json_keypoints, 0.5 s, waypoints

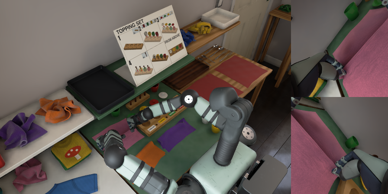R 626 -1 17, -1 0 -100, 100 -1 -1, 0, tips 13 28 104, 18 40 105, 4 39 106, -11 38 102. L 629 201 16, -1 0 -100, -100 1 1, 0, tips 13 -34 105, 17 -43 106, 3 -42 105, -10 -38 102. Base. Camera -126 573 1165, 54 -49 -69, -68 -73 -1
{"right": {"points": [626.8, -1.2, 136.9, 616.1, -1.0, 17.0, 636.1, -1.1, 16.9], "thumb": [13.4, 28.0, 103.8], "index": [18.1, 39.6, 104.7], "middle": [3.5, 39.4, 105.7], "ring": [-10.8, 37.7, 102.3]}, "left": {"points": [630.4, 200.5, 135.6, 619.3, 200.8, 15.7, 639.3, 200.6, 15.5], "thumb": [13.3, -33.6, 104.5], "index": [17.5, -43.4, 105.7], "middle": [2.6, -41.9, 105.1], "ring": [-10.1, -38.4, 102.5]}, "base": [0.0, 0.0, 0.000]}

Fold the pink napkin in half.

{"right": {"points": [619.3, -2.1, 171.9, 609.0, -1.3, 51.9, 629.0, -1.3, 51.9], "thumb": [17.2, 63.2, 84.6], "index": [13.9, 18.7, 92.3], "middle": [4.6, 26.8, 98.0]}, "left": {"points": [618.9, 203.1, 170.6, 608.6, 203.9, 50.6, 628.6, 203.9, 50.5], "thumb": [18.5, -69.6, 82.2], "index": [15.6, -20.7, 93.4], "middle": [4.2, -30.4, 98.2], "ring": [-10.1, -39.3, 101.7]}, "base": [0.0, -0.8, 0.000]}
